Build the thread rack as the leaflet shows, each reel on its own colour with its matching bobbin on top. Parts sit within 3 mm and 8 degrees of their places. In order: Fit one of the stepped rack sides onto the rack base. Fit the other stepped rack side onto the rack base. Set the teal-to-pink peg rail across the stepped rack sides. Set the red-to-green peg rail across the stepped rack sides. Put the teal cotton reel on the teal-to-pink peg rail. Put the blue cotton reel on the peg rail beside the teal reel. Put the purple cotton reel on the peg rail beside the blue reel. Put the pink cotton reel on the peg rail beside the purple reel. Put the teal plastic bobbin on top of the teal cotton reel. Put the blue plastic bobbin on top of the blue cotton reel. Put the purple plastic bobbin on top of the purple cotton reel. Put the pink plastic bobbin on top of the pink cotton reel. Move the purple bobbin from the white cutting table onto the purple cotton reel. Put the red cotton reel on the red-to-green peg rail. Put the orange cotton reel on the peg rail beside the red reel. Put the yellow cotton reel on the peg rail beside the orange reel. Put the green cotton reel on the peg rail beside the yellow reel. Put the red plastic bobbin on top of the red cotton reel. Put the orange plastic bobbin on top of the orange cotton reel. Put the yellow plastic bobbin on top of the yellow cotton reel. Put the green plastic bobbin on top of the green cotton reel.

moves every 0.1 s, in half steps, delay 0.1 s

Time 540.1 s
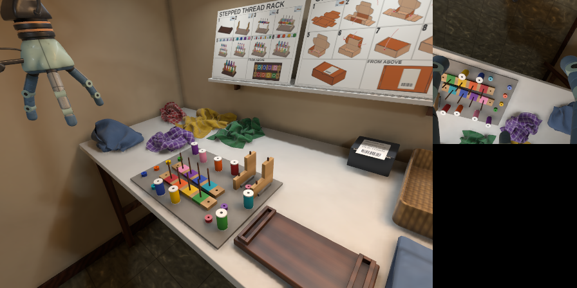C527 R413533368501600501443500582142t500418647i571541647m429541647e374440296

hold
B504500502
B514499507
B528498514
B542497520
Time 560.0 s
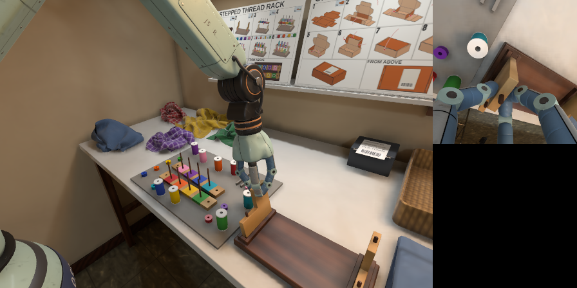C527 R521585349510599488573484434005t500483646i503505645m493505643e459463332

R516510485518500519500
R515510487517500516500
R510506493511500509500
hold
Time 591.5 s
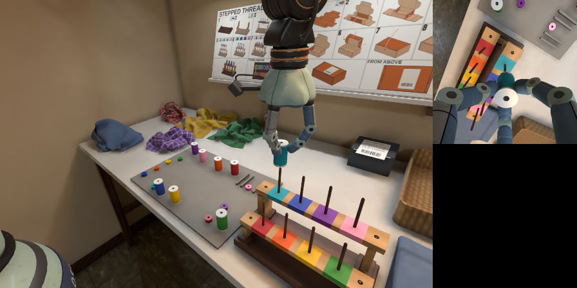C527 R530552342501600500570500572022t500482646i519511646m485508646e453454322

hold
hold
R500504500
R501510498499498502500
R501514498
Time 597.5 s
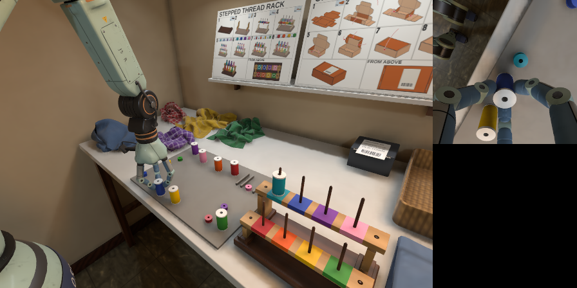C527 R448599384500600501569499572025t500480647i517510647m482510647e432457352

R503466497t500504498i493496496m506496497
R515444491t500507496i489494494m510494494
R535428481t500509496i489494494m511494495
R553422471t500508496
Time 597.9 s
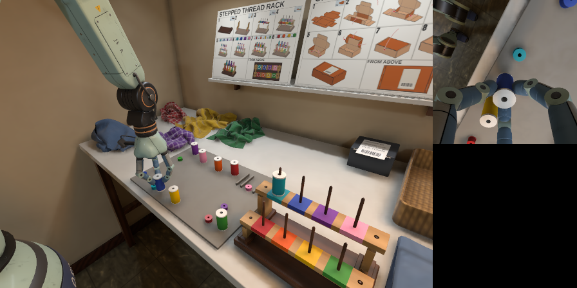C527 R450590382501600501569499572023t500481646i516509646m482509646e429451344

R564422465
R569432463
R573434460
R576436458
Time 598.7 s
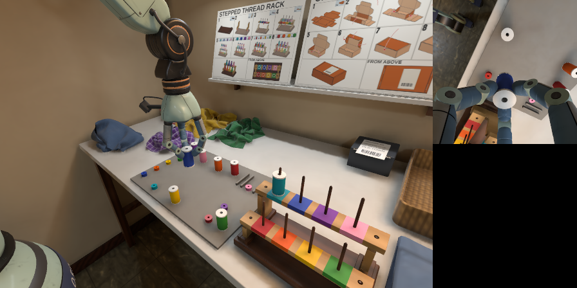C527 R481561365500600501569499572022t500481646i516510646m482510646e429443325

R588458452
R588464450
R590472451
R590480451
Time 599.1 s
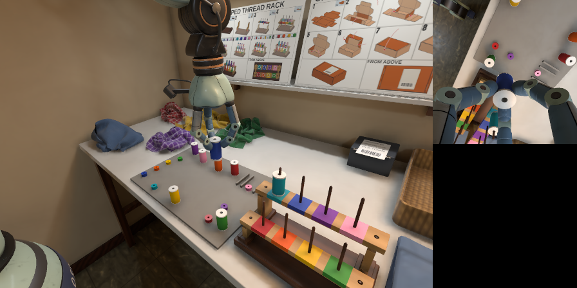C527 R500553355500600501569499572022t500481646i516510646m482510646e435445323

R592486447
R592492447
R594496448
R590500451
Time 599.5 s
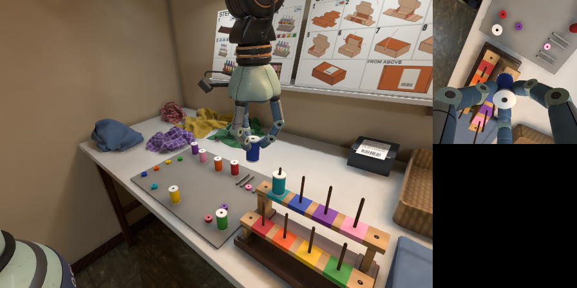C527 R520550344500600500569500572022t500481646i516510646m482510646e447451321

R585502453
R565506463
R539514476
R520514489
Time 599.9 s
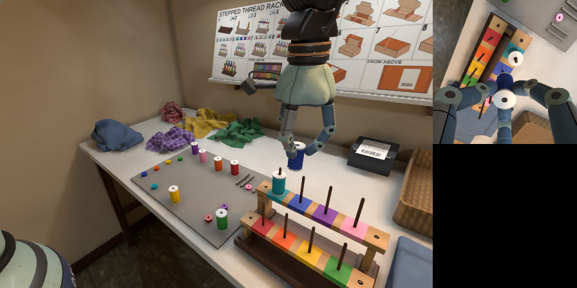C527 R537550335500600500569500572022t500481646i516510646m482510646e458458319

hold
hold
hold
hold
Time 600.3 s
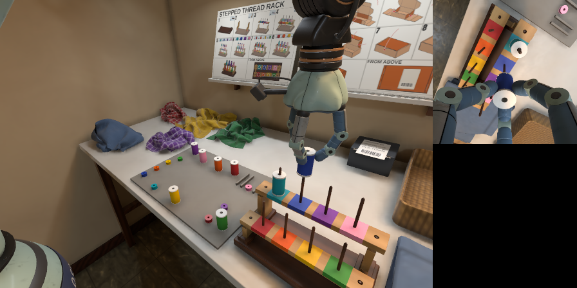C527 R538552334501600500569500572022t500481646i516510646m482510646e459458319

R498504499499500497500
R498508499
R500512500
R500518500
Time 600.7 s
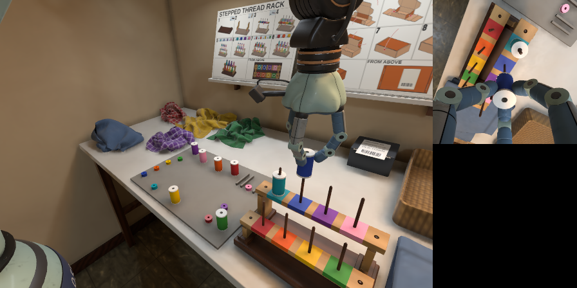C527 R538553334502600499569499572022t500481646i516510646m482510646e458458319

R500526500
R500536500
R500544500m512495494
R500546500
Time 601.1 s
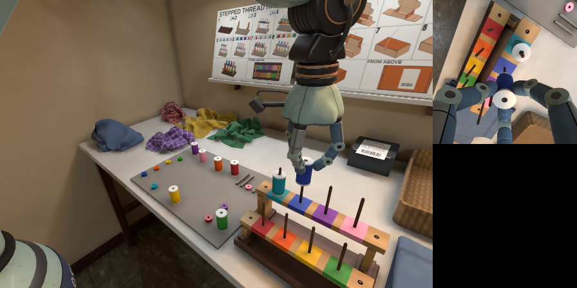C527 R538559334502600499569499572022t500481646i516510646m482510646e461460320

R500546500
R500540500
R500530500m510494495
R498520499
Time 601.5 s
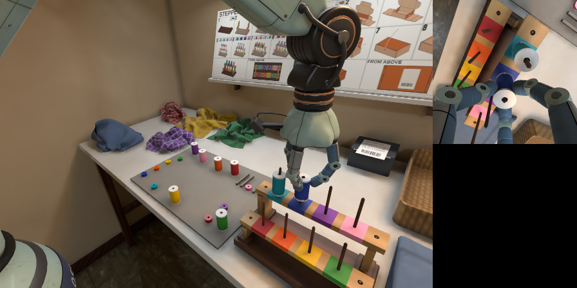C527 R538569334502600499569499572022t500481646i516509646m483510646e464463320

R500510500
R500502500
hold
hold
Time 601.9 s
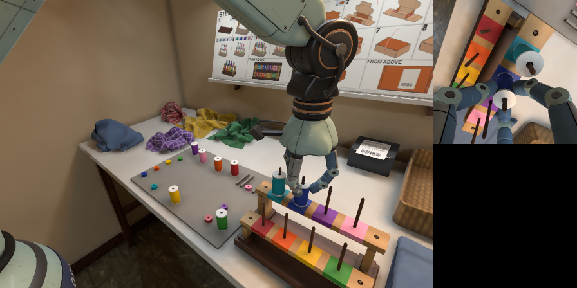C527 R538570334502600499569499572022t500481646i516509646m483510646e464464321

R500500500500502500500t500504499i495497498m505497498
Rt500501500i499500500m501500500
R500498500t500498500i502501500m498501500
R501494498t500496500i504502500m497502500
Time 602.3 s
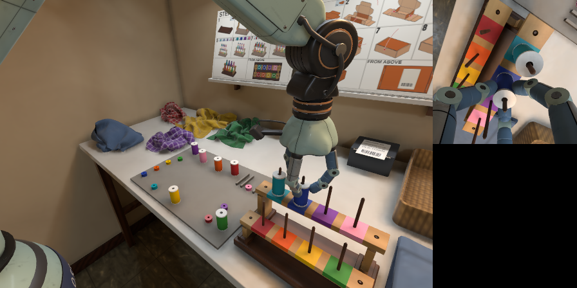C527 R538570334502600499570499571024t500480646i517510647m482510646e464464321

R501476498t500491500i508505500m493504500
R498456504t500491500i508505500m493504500
R490452517t500494500i506503500m495503500
R480460535t500498500
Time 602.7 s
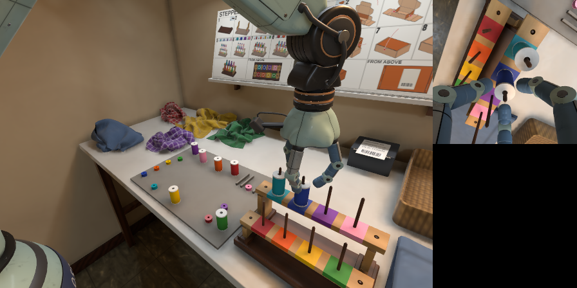C527 R538564334502600500570499571040t500471646i524514647m476514646e461460320

R466474561i501500500
R452488582
R445502592
R444508595
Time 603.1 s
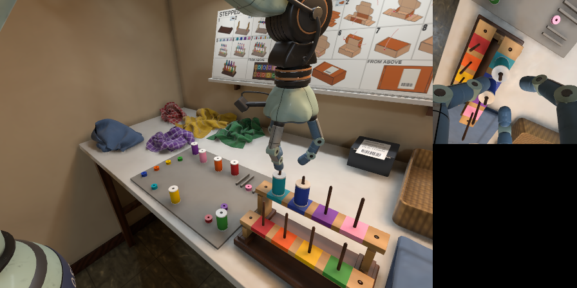C527 R530559348502600499570499571043t500470646i526515647m474515646e454457326

R445514594
R445518594
R445518594
R445520594
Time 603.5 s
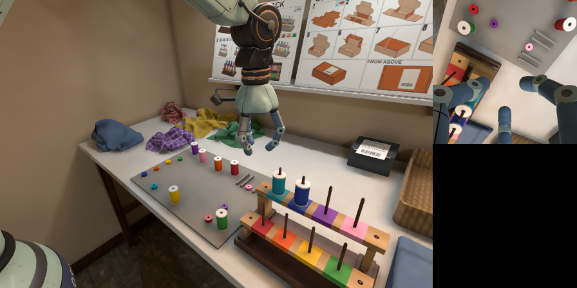C527 R517563369502600499570499571043t500470646i526515647m474515646e450457334

R445522592
R445524592
R446524590
R445524592
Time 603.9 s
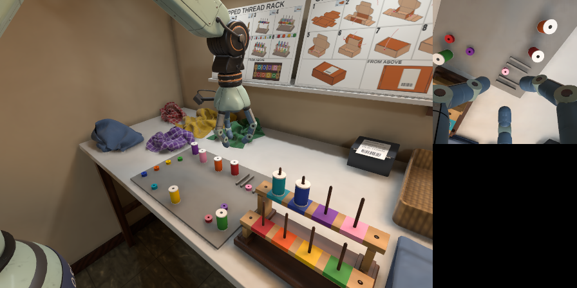C527 R505567389502600499570499571043t500470646i526515647m474515646e447460343

R445526592
R446526590502498501500
R446526590
R446528590
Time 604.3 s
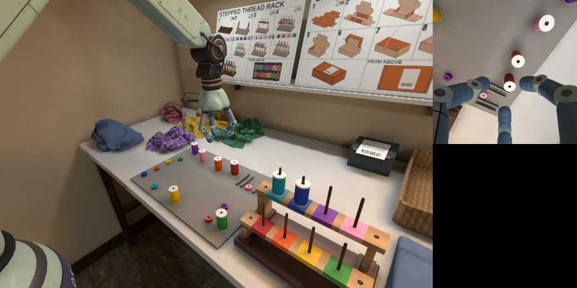C527 R493573408502600500570499572043t500470646i526515647m474515646e444466354

R445532592
R446532590502500501500
R446534590
R448536586
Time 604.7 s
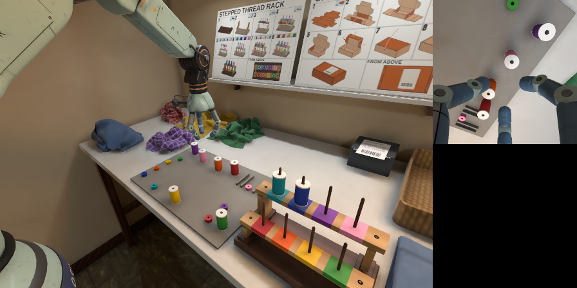C527 R481579428501600500570499572043t500470646i526515647m474515646e441475365

R454540578
R461542566
R476542539
R491538516
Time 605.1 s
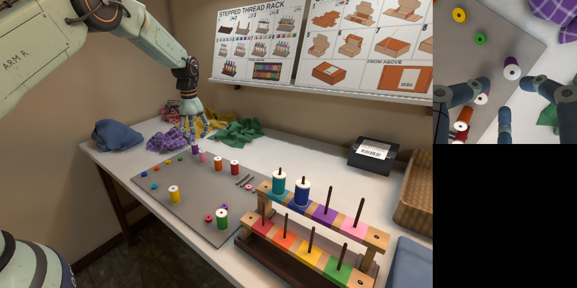C527 R472588443501600500570499572043t500470646i526515647m474515646e438486375

R498522504
R500506500
hold
hold
